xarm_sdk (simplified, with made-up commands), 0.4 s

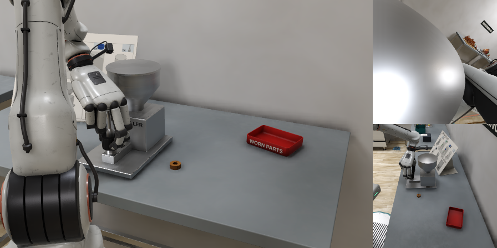R 424 289 83, 0 0 -100, -13 -99 0, 41, tips 20 34 177, 34 96 178, 9 97 178, -14 60 80, -31 59 73. Base. Camera -225 -498 566, 71 58 -40, 64 -77 1
arm.set_servo_cartesian([424.5, 289.3, 83.2, 179.9, 0.0, -7.3])
arm.set_gripper_position(254)
arm.move_thumb(19.8, 34.3, 176.6)
arm.move_index(33.8, 96.1, 177.9)
arm.move_middle(9.0, 96.5, 177.6)
arm.move_ring(-13.8, 59.6, 79.9)
arm.move_little(-30.9, 58.9, 72.6)
base.move(0.0, 0.0, 0.0)

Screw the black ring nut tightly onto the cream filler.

arm.set_servo_cartesian([424.4, 289.1, 83.9, 179.8, 0.2, 40.4])
arm.set_gripper_position(286)
arm.move_thumb(19.9, 32.5, 176.6)
arm.move_index(33.8, 99.6, 177.9)
arm.move_middle(9.0, 99.5, 177.6)
arm.move_ring(-13.8, 57.9, 85.1)
arm.move_little(-29.9, 55.7, 78.3)
base.move(-0.1, 0.0, 0.0)
